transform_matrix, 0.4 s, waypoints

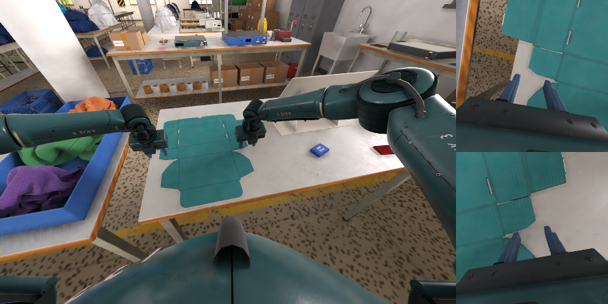R 611 -73 836, 31 1 -95, 21 -98 5, 49. L 524 286 859, 28 12 -95, 25 -97 -4, 48. Base. Head 1 45. Camera 111 2 1288, 71 1 -71, 2 -100 0
right matrix: 0.927 0.210 0.312 0.611 0.217 -0.976 0.014 -0.073 0.307 0.055 -0.950 0.836; gripper: 0.049
left matrix: 0.925 0.251 0.285 0.524 0.226 -0.967 0.117 0.286 0.305 -0.044 -0.951 0.859; gripper: 0.048
base: 0.000 0.000 0.000
head: 0.018 0.786

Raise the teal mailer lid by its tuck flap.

right matrix: 0.925 0.210 0.316 0.611 0.216 -0.976 0.014 -0.074 0.311 0.055 -0.949 0.811; gripper: 0.036
left matrix: 0.923 0.249 0.292 0.526 0.223 -0.967 0.119 0.288 0.312 -0.044 -0.949 0.817; gripper: 0.036
head: 0.019 0.784
